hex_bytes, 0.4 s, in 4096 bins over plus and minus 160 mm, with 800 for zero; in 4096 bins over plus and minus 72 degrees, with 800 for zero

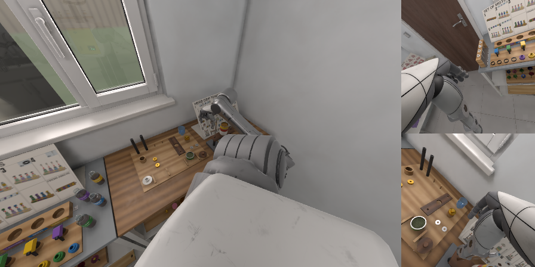R 36 520 619, 1 100 -2, -74 2 68, 43, tips 12 10 134, 16 92 135, 7 47 80, -11 43 71. L -572 403 -387, 0 100 0, 91 0 -41, 104, tips 9 10 133, 25 -112 135, 6 -113 135, -11 -113 131. Base. Head -66 44. Camera 775, 0 70 72, 100 0 0

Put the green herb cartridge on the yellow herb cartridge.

AC88F2BBA7F37F973F9518008008008008008008008008008008008007FC7FC803800800800000800800800800800800800800800800800800800800800800800
